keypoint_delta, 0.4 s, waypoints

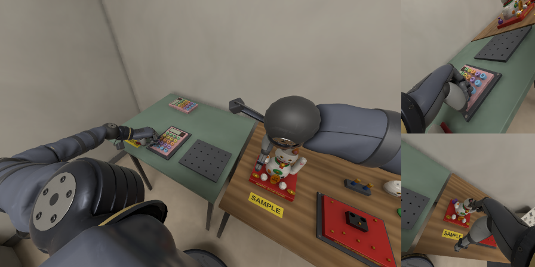R 195 331 258, 0 100 0, 67 0 74, 96, tips 15 -12 123, 21 106 124, 4 106 125, -13 107 122, -28 104 102. L -230 561 502, 34 94 9, -82 34 -47, 0, tips 21 -44 80, 18 -47 124, 6 -44 75, -10 -40 66, -22 -39 60. Base. Camera 602, 0 69 72, 100 0 0

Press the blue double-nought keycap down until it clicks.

R500501501500499499500500499 L501496498499500500499500500i500498501m500500500r500500500l500500500 B500500500
